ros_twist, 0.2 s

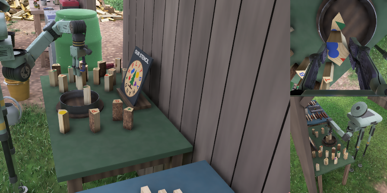R 547 -127 209, 0 0 -100, -84 -54 0, 44. Base. Camera 232 -1570 775, 40 80 -44, 90 -43 4

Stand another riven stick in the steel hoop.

twist: {linear: {x: 0.003, y: -0.003, z: -0.171}, angular: {x: 0.00, y: 0.00, z: 0.00}}
gripper: {position: 0.039}
cmd_vel: {linear: {x: 0.000, y: 0.000}, angular: {z: 0.00}}
